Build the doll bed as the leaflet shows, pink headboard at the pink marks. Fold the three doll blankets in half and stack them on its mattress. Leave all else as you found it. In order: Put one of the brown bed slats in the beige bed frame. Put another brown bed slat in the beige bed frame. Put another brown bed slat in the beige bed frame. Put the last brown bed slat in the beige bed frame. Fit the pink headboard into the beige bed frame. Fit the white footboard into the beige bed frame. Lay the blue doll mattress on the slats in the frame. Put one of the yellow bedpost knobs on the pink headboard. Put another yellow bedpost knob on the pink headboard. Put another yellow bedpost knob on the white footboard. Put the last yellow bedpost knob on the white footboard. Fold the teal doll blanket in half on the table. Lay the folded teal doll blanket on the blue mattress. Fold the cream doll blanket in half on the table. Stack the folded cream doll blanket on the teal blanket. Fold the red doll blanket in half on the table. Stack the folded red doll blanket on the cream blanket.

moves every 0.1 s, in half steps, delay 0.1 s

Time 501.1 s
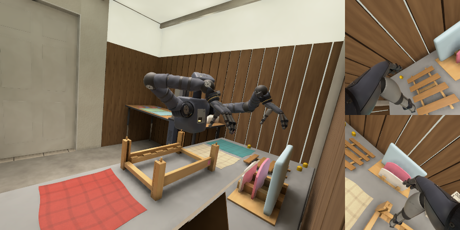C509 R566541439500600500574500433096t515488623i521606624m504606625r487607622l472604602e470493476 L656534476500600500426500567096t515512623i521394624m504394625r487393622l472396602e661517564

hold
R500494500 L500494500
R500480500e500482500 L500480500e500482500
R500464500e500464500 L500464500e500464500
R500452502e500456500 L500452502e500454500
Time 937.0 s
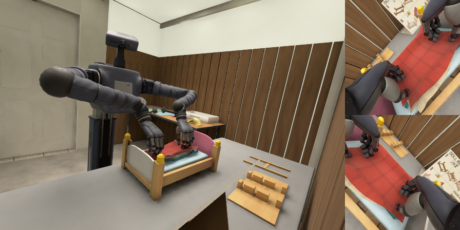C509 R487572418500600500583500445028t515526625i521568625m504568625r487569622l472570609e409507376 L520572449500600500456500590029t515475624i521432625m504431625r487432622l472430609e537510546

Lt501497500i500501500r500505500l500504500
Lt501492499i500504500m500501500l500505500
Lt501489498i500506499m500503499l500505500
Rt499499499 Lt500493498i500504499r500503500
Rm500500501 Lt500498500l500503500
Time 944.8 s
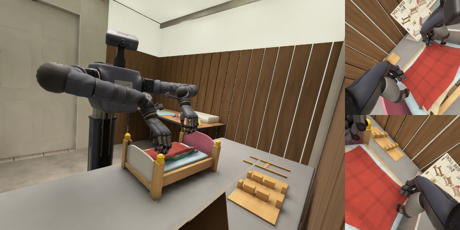C509 R495567407500600500583500445028t515525624i521568626m504568626r487569622l472571609e408505376 L523552448500600500456500590028t515475624i521432625m504432626r487431622l473429609e538499547

R506514495
R506510495
R504508496
hold
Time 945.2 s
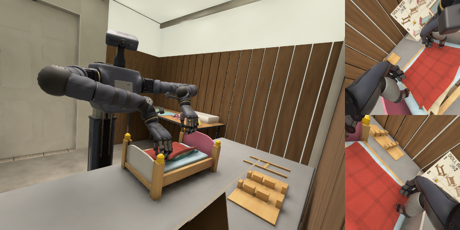C509 R496570405500600500583500445028t515525624i521568626m504568626r487569622l472571609e408507376 L523552448500600500456500590028t515475624i521432625m504432626r487431622l473429609e538499547

hold
hold
R500502500
R502504498
R502506498
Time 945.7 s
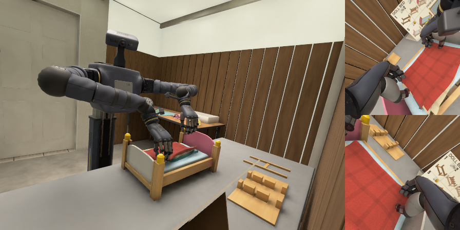C509 R496571405500600500583500445028t515525624i521568626m504568626r487569622l472571609e408507376 L523552448500600500456500590028t515475624i521432625m504432626r487431622l473429609e538499547

hold
R500502500
hold
R500498500
R500494500e502490500
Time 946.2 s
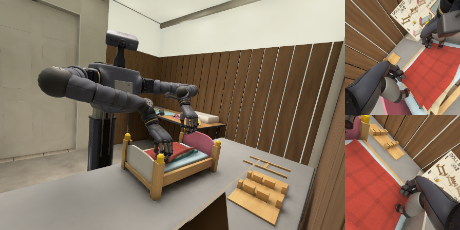C509 R497572405500600500583500445028t515525624i521568626m504568626r487569622l472571609e408507376 L523552448500600500456500590028t515475624i521432625m504432626r487431622l473429609e538499547

R500486500
R500480502
R498472502
R496470502
